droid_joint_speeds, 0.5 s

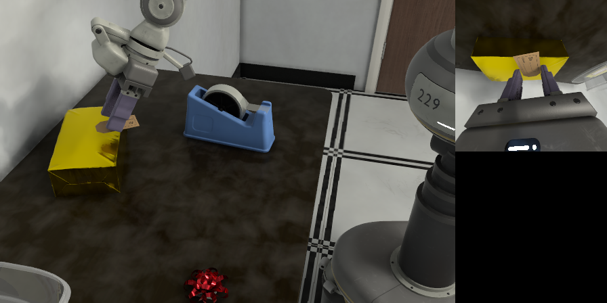R joints 21 67 0 60 15 24 -24, 739 -240 103, 49 -7 -87, 15 99 1, 39. Torso joints 140. Camera 943 518 576, -41 -70 -59, -86 51 0

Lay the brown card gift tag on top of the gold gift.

[0.02, 0.39, -0.30, -0.71, 0.01, 0.31, 0.49, 0.62, 0.000]
